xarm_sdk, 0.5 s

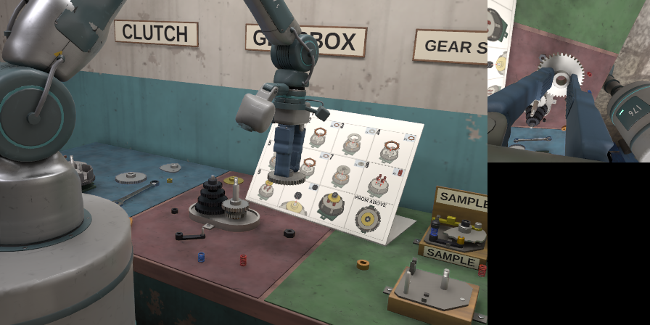R 545 -65 184, -11 -3 -99, -97 -19 12, 26. Base. Camera -215 -680 497, 69 66 -29, 70 -71 2
arm.set_servo_cartesian([544.7, -64.5, 183.8, 173.3, -0.5, -78.7])
arm.set_gripper_position(246)
base.move(0.0, 0.0, 0.0)

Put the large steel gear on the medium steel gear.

arm.set_servo_cartesian([555.8, 84.5, 167.2, 173.3, 0.0, -79.6])
arm.set_gripper_position(0)
base.move(0.1, 0.2, 0.0)
